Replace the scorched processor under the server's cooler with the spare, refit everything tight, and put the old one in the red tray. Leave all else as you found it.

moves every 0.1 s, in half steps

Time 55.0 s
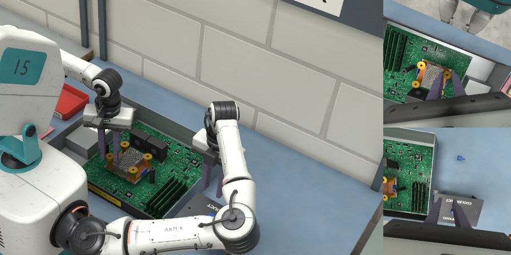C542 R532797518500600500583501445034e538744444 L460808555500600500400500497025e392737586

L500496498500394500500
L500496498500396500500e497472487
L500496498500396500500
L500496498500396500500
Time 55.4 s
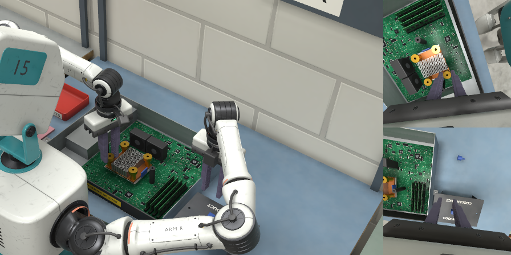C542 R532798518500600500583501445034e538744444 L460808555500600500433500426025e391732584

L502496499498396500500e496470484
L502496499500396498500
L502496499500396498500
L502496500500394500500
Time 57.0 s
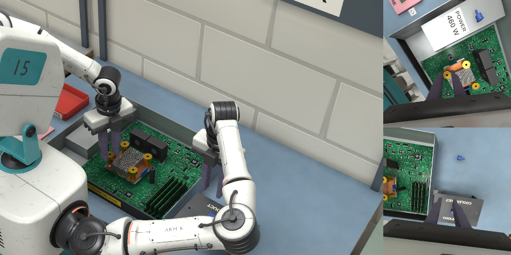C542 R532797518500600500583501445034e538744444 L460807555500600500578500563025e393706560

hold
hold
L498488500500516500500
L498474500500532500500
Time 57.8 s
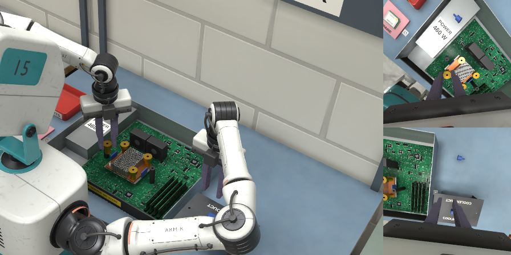C542 R532798518499600500583501444034e538744444 L457798559501600500595500530025e387707564

L443490562500536500500
L435498570501536502500
L432500571501536502500
L436502570500536500500e432522530
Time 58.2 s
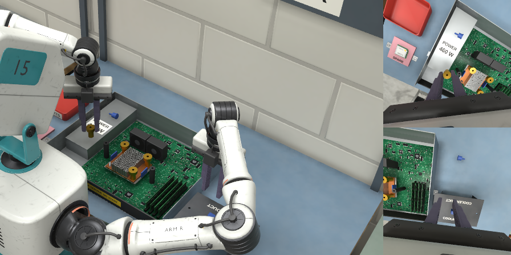C542 R532798518499600500583501445034e538744444 L443797574500600500600500502025e372711573

L446510558500538500500e445528529
L460518543502538500500e459540537
R500500500 L479520524502536500500e480536530
L494518507500536502500
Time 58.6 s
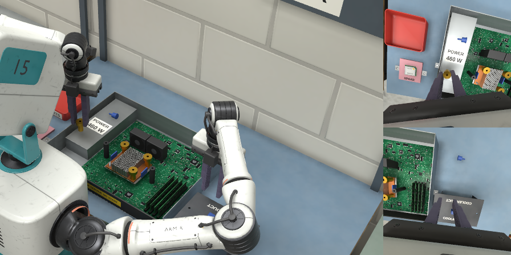C542 R532797518500600500583501444034e538744444 L436801582500600500596500474025e362719580

L502514500500536500500
L502514500500536500500
L500514500500536500500
L500512498500534500500
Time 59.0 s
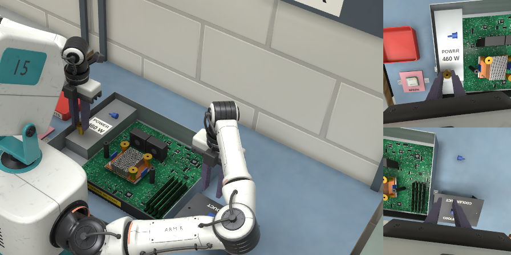C542 R532797518500600500583501445034e538744444 L436804582500600500585500448025e362722583

L500506498500520500500
L500504500500506500500
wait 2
L500500500500500500500
hold
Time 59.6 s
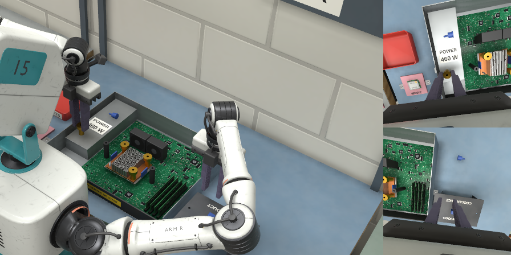C542 R532797518500600500583501445034e538744444 L436804582500600500582500442025e362723584

hold
hold
L500500500500500500510
hold
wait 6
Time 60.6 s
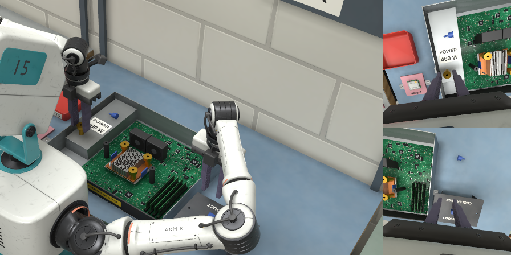C542 R532797518500600500583501445034e538744444 L436804582500600500582500442035e362723584

L500486500500540500500
L505474497500582500500
L528480487500596500500
L556492473500598500500e557506504
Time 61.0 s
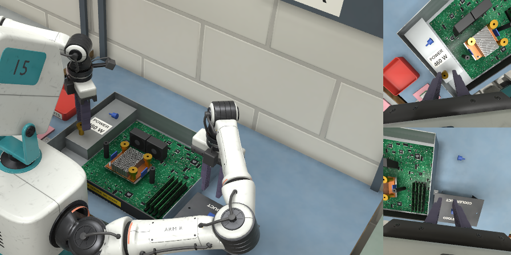C542 R532797518500600500583500445034e538744444 L440800580500600500536500407035e364725585

L571498467500598500500
L572500467500596500500
L572502467500596500500
L572500467500598498500
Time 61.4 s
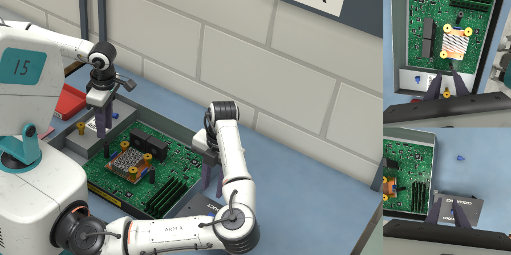C542 R532797518500600500583500445034e538744444 L457800572499600500462500407035e381729585

L572500467500598498500e569516489
L571500467500596500500e570516483
L571500467500598500500e571520479
L571502467498598500500e570524477
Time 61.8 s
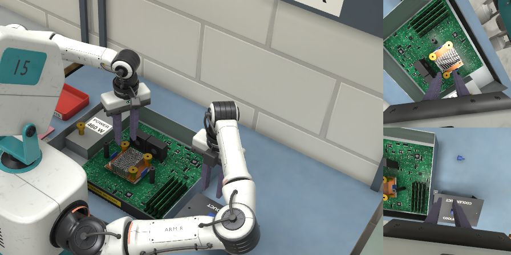C542 R532798518500600500583500445034e538744444 L472800565499600500409499458035e398733581

L572502467499596498500
L570504468500596498500
L554522475500598498500
L533538484500598498500
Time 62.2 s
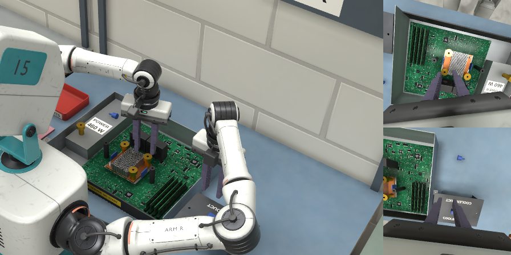C542 R532797518500600500583501445034e538744444 L486804558500600500405500531035e412739575

L516534494500598498500
L505522497500598500500
L500518500500598500500
L500514500500590498500e501510504
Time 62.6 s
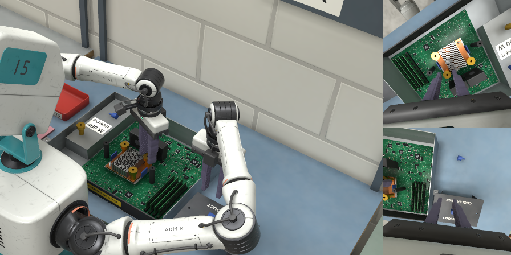C542 R532797518500600500583501445034e538744444 L487809558500600500452500588035e414746576

L500508500500556500500
hold
L500500500500502500500
hold
L500500500500500500465
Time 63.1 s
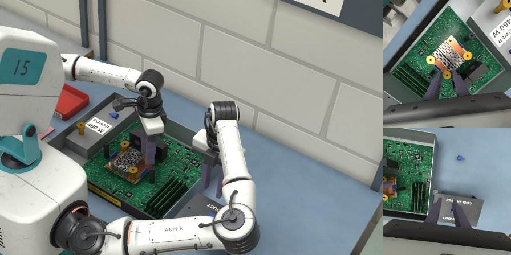C542 R532797518500600500583501445034e538744444 L487810558500600500467500594035e414746576

hold
hold
hold
L500500500500492500500
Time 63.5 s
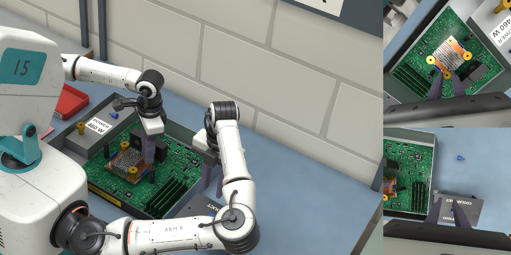C542 R532797518500600500583501445034e538744444 L487810558500600500467500594025e414746576

L500498500500454500500
L500498500500414500500
L500496500500398500500
L500496500500396500500
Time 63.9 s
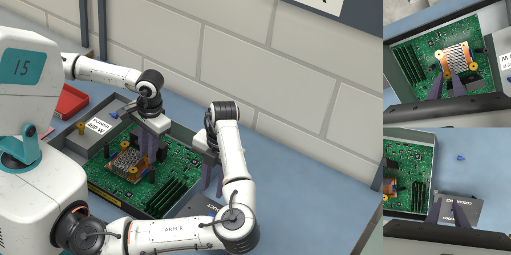C542 R532797518500600500583501445034e538744444 L487809558500600500423500563024e414745576

L500496500500396500500
L500496500500396500500e498478493
L500496500500396500500
L500496500500396500500
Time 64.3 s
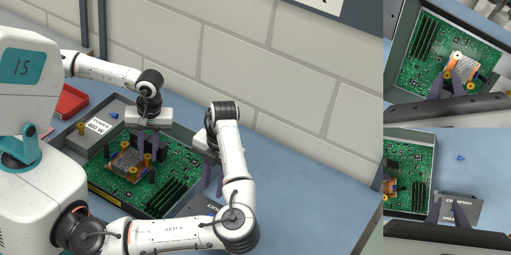C542 R532797518500600500583501445034e538744444 L487809558500600499401500489024e414741575

L500496500500394500500
L500496500500394500500
L500496500500396500500
L500496500500396500500e499476487
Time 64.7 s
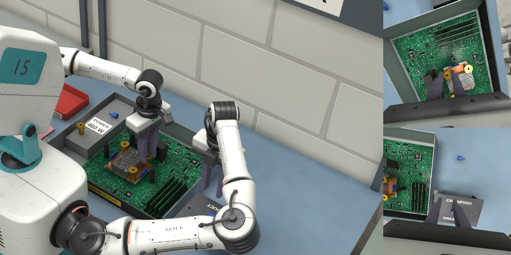C542 R532797518500600500583501445034e538744444 L487809558500600500439500420024e413738574

L500496500500396500500
L500496500500394500500
L500496500500394500500
L500496500500396500500
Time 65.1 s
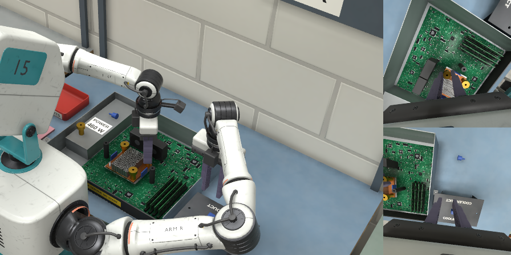C542 R532797518500600500583501444034e538744444 L487809558500600500516500401024e413733571

L500496500500396500500
L500496500500396500500
L500496500500396500500e504476478
L500496500500394500500
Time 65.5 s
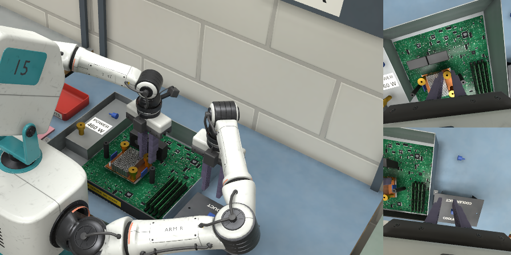C542 R532798518500600500583501445034e538744444 L487809558500600500582500443024e413729567

L500496500500394500500
L500496500500396500500
L500496500500396500500
L500496500500396500500
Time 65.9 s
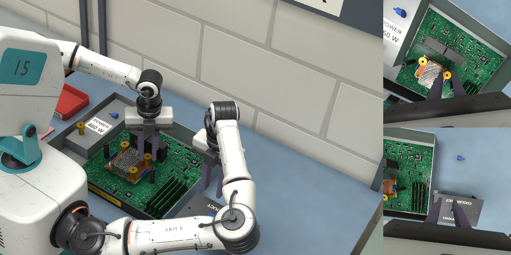C542 R532797518500600500583501445034e538744444 L487809558500600500598500520024e414725563

L500496500500396500500e502486484
L500496500500402500500
L500496500500440500500
L500496500500480500500
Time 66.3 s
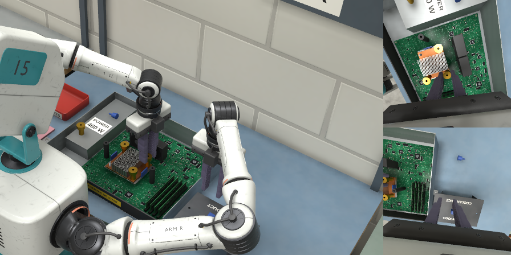C542 R532797518500600500583501445034e538744444 L487809558500600500566500576024e414722560

hold
hold
L500498500500500500510
L500500500500508500500
L500500500500546500500
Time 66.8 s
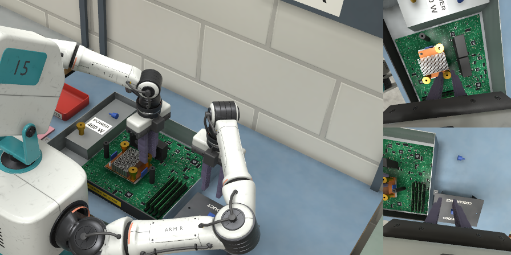C542 R532797518500600500583501445034e538744444 L487809558500600500566500575028e414722560

L498500500500584500500
L498502500502602500500
L500502500502604500500
L500502500500604500500
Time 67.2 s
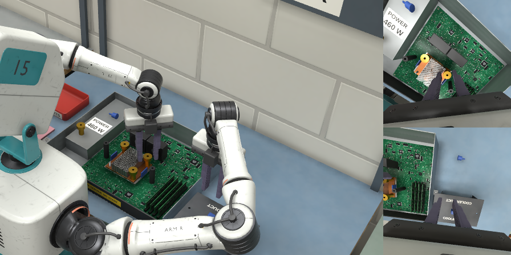C542 R532797518500600500583501445034e538744444 L487809558500600500599500513034e414726565

L500500500500604502500
L500500500500604500500
L500500500500604500500
L498502500500606500500
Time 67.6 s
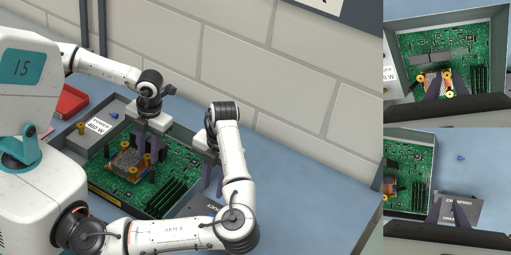C542 R532797518500600500583501445034e538744444 L487809558500600500578500437034e413731569

L500500500500604500500
L500500500500604500500
L500500500500604500500e502514509
L500500500500604500500
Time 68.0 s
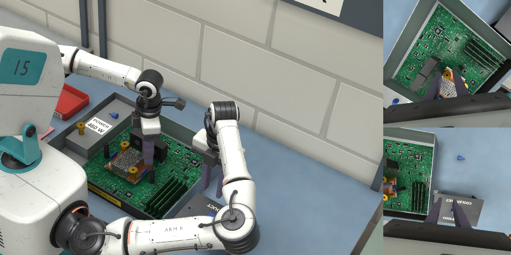C542 R532797518500600500583501445034e538744444 L487809558500600500509500400034e413736572

L500500500500604500500
L500500502500604500500
L500500500500604500500
L500500500500606500500
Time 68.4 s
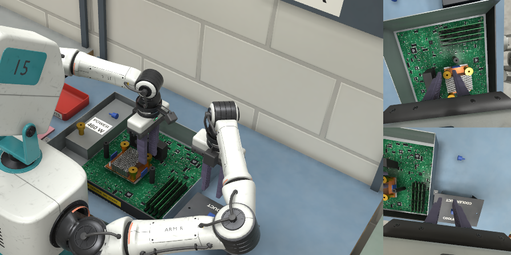C542 R532797518500600500583501445034e538744444 L487809558500600500435500424034e413740574

L500500500500606500500
L500500500500604500500e503510503
L500500500500604500500
L500500500500604500500
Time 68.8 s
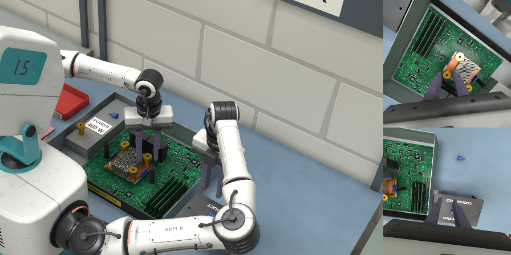C542 R532797518500600500583501445034e538744444 L487809558500600500400500495034e414743576

L500502500500604500500
L500502500502604500500
L500500498502604500500
L500500498500604500500
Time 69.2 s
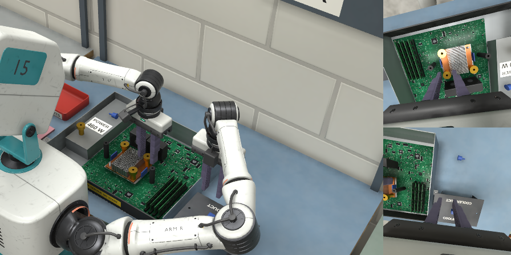C542 R532797518500600500583501445034e538744444 L487809558500600500427500569034e414746576

L500500500500598500500
L500500502500560500500
L500500500500520500500
hold
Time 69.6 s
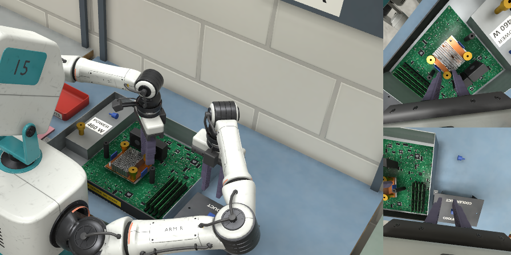C542 R532797518500600500583501445034e538744444 L487809558500600500466500594034e414748577

hold
L500500500500500500465
hold
hold
hold
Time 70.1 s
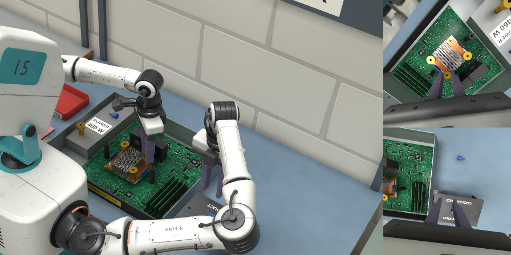C542 R532797518500600500583501445034e538744444 L487809558500600500467500594023e414748577

hold
hold
L500498500500476500500
L500498500500432500500e499484496
L500496500500404500500
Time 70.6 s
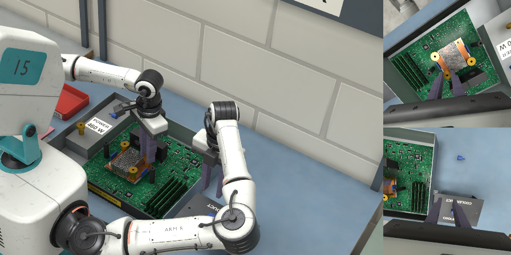C542 R532797518500600500583501445034e538744444 L487809558500600500437500578023e414747577

L500496500500396500500
L500496500500396500500
L500494500500396500500
L500494500500396500500
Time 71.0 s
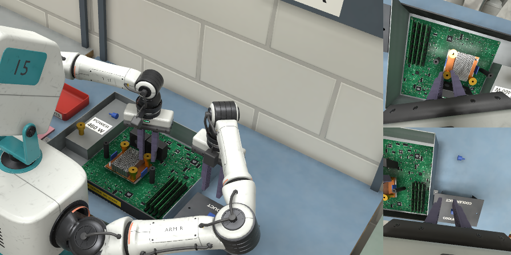C542 R532797518500600500583501445034e538744444 L487809558500600500400500509023e414744576

L500494500500396500500
L500494500500394500500e498478491
L500494500500394500500
L500494500500396500500
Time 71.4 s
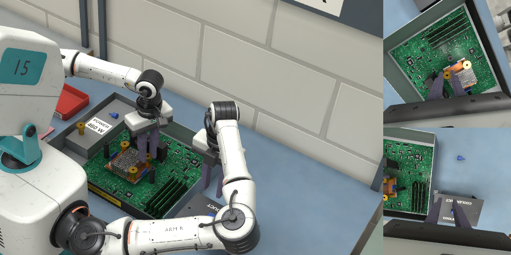C542 R532797518500600500583501445034e538744444 L487809558500600500425500434023e414740574

L500494500500396500500
L500494500500396500500
L500494500500396500500
L500494500500394500500e497476487
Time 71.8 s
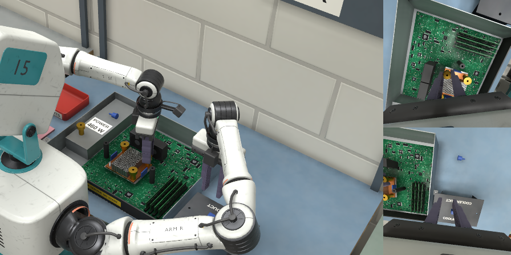C542 R532797518500600500583501445034e538744444 L487809558500600500495500400023e414737573

L500494500500394500500
L500494500500396500500
L500494500500396500500
L500494500500396500500
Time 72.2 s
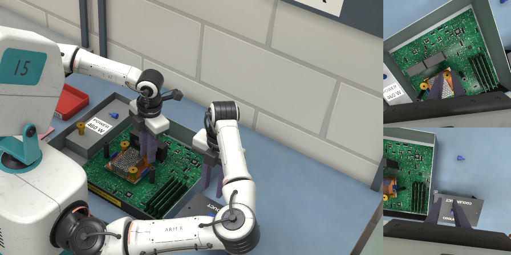C542 R532797518500600500583501445034e538744444 L487809558500600500569500427023e413733570

L500494500502396500500
L500494500502394500500e501472480
L500494500500394500500
L500494500500396500500
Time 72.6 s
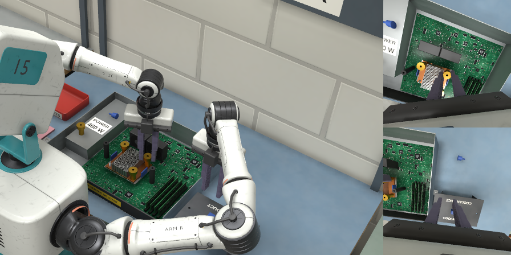C542 R532797518500600500583501445034e538744444 L487809558500600500600500500023e414728567

L500494500502396500500
L500494500502396500500
L500494500500396500500
L500494500500420500500
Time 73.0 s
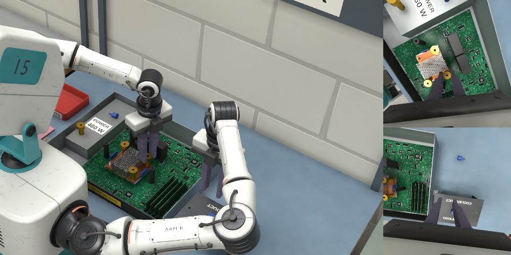C542 R532798518500600500583501445034e538744444 L487809558500600500572500570023e414724562

L500494500500462500500
hold
hold
L500496500500500500511
L500498500500508500500
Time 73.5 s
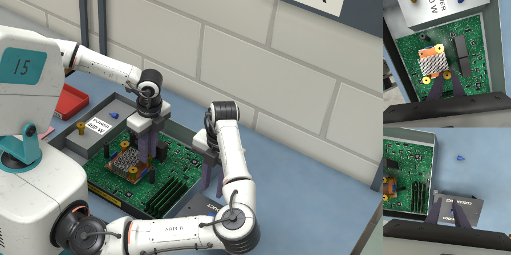C542 R532797518500600500583501445034e538744444 L487809558500600500565500576023e414723561

L500500500500546500500
L498502500500584500500
L498504500500600500500
L498502500502604500500e498516514
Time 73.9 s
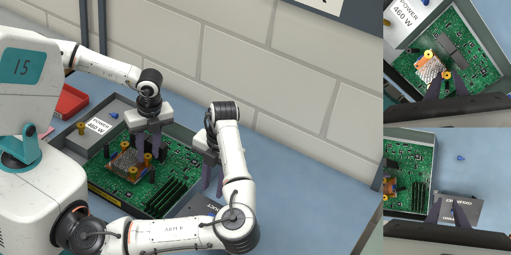C542 R532797518500600500583501445034e538744444 L487809558500600500594500533034e414726565

L498502500502606500500
L500500500500606500500
L500500500500604502500
L500500500500604500500
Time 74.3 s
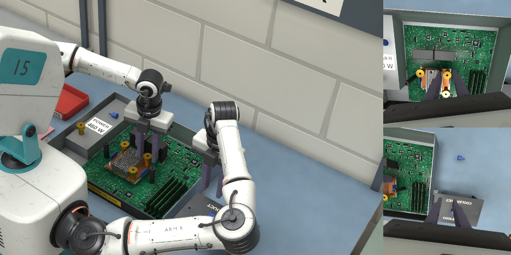C542 R532797518500600500583501445034e538744444 L487809558500600500589500454034e414731568

L500500500500604500500
L500500500500604500500
L502500500500604500500e500514508
L500500500500604500500
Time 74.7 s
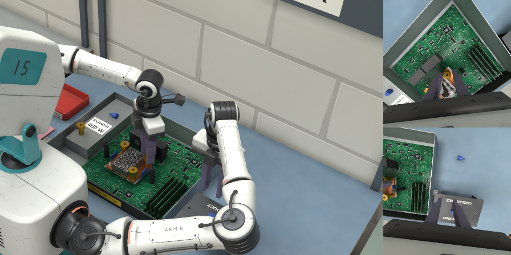C542 R532797518500600500583501445034e538744444 L487809558500600500529500404034e413735571

L500500500500604500500
L500500500500604500500
L500500500500604500500
L500500500500604500500
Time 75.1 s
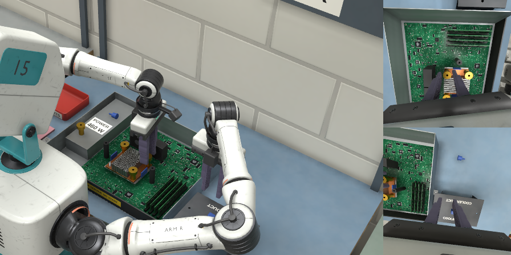C542 R532797518500600500583501445034e538744444 L487809558500600500451500413034e413739574

L500500500500604500500
L500500498500606500500
L500500500500606500500e503510503
L500500500500604500500
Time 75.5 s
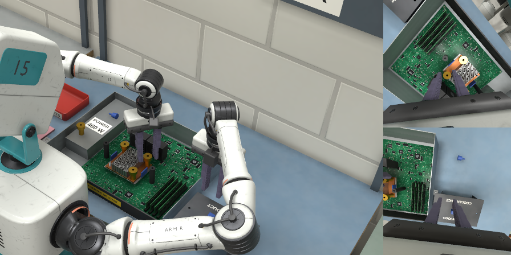C542 R532797518500600500583501445034e538744444 L487809558500600500403500476034e414742575

L500500500502604500500
L500502500502604500500
L500502500500604502500
L500500500500604502500
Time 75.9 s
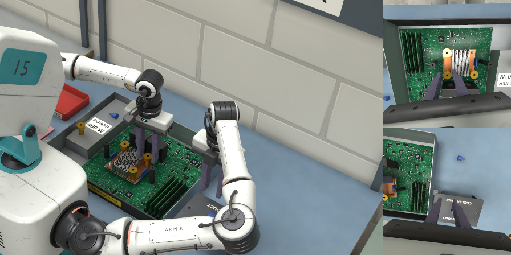C542 R532797518500600500583501445034e538744444 L487809558500600500415500553034e414746576

L500500500500604500500
L500500500500598500500
L498500500500560500500
L500500498500520500500
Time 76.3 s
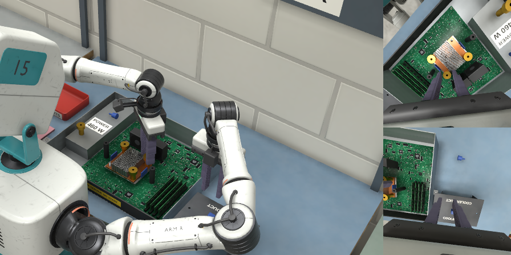C542 R532797518500600500583501445034e538744444 L487809558500600500465500594034e415748577

hold
hold
L500500500500500500466
hold
hold
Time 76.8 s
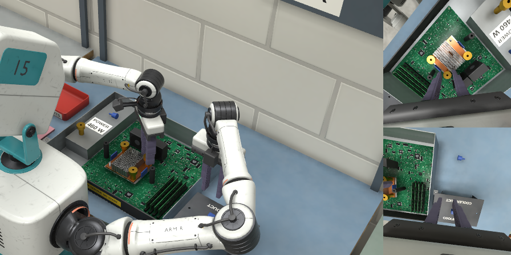C542 R532797518500600500583501445034e538744444 L487809557500600500467500594034e415748577

hold
hold
L500500500
L500500500500492500500
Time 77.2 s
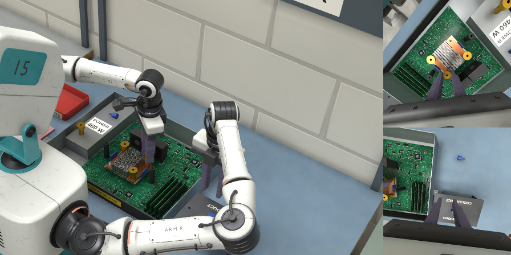C542 R532797518500600500583501445034e538744444 L487809558500600500466500594025e415748577

L500498500500454500500e499488498
L500498500500416500500
L500496500500400500500
L500496500500396500500
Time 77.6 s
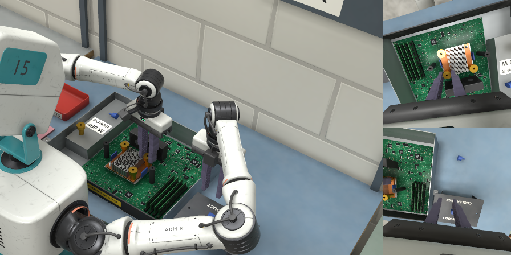C542 R532797518500600500583501445034e538744444 L487809558500600500417500556025e414746576

L500496500500394500500
L500496500500396500500
L500496500500396500500e498478493
L500496500500394500500
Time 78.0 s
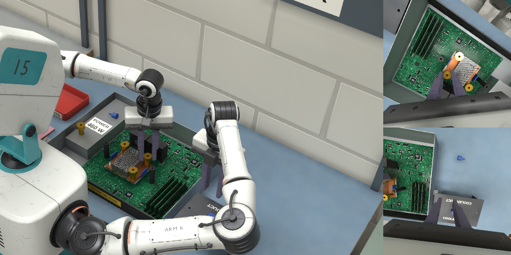C542 R532797518500600500583501445034e538744444 L487809558500600500402500479025e414743575

L500496500500394500500
L500496500500396500500
L500496500500396500500
L500496500500396500500
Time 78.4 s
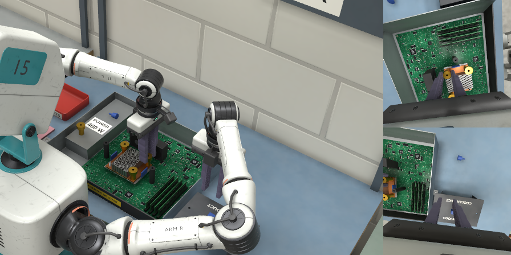C542 R532797518500600500583501445034e538744444 L487809558500600500448500415025e413739574

L500496500500396500500
L500496500500394500500
L500494500500394500500e500474485
L500494500500396500500
